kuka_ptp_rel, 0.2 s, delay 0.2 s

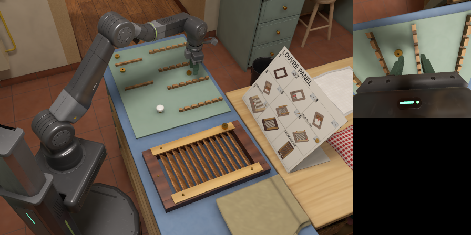R joints 32 57 45 0 78 26, 603 -410 961, -1 0 -100, -85 -53 0, 42. Torso joints 451. Base. Camera -555 -634 2001, 62 16 -76, 26 -97 0

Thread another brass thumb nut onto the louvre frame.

PTP_REL {A1 -0.68, A2 0.63, A3 -0.19, A4 0.28, A5 -0.71, A6 -3.17}
